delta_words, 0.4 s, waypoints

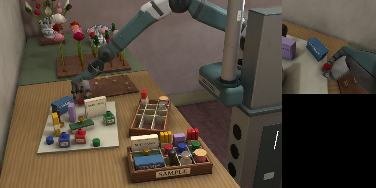R -275 601 1194, -6 98 -20, -95 0 30, 10, tips 15 29 124, 15 64 126, 7 44 66. Base. Camera 637, -1 44 90, 100 2 0

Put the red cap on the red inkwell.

R right 2 up 81 near 10 ccw 1 close 10t501510497i501489497m500501498 B500500500
